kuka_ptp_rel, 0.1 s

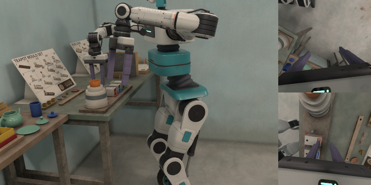R joints 86 31 -91 103 -95 88 12, 435 -105 94, 0 0 -100, 87 -50 0, 46. L joints 137 83 -121 116 -88 93 -134, 406 421 233, 20 6 -98, -26 97 0, 128. Torso joints 366. Base. Camera 571 1492 496, -22 -93 -29, -97 24 -6

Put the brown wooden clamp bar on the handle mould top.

R: PTP_REL {A1 -0.04, A2 -0.15, A3 0.21, A4 -4.50, A5 0.21, A6 -0.15, A7 -4.36}
R: GRIP(44.8)
L: PTP_REL {A1 -0.02, A2 -0.08, A3 -0.01, A4 -0.03, A5 0.02, A6 -0.03, A7 0.03}
